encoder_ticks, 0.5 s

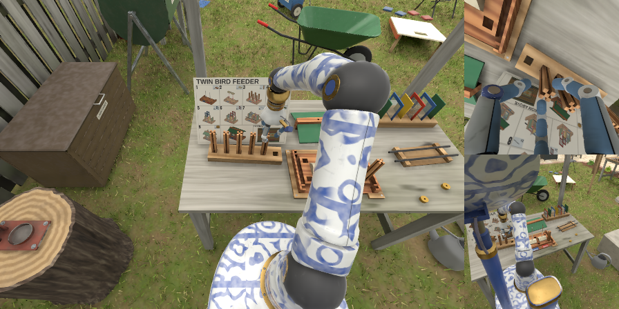R joints 15 40 22 90 -18 53 -74, 575 2 956, 0 0 -100, 4 100 0, 40, tips 0 -28 147, 25 14 146, -24 14 147. Torso joints 578. Base. Head 0 54. Camera 14 151 1593, 59 0 -81, 0 -100 0
2218,2508,2299,3068,1846,2656,1201,40,0,-28,147,25,14,146,-24,14,147,578,0,0,2048,2048,2663

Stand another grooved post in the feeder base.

2216,2516,2295,3072,1842,2644,1204,35,0,-28,147,19,11,147,-18,11,148,578,0,0,2048,2049,2663
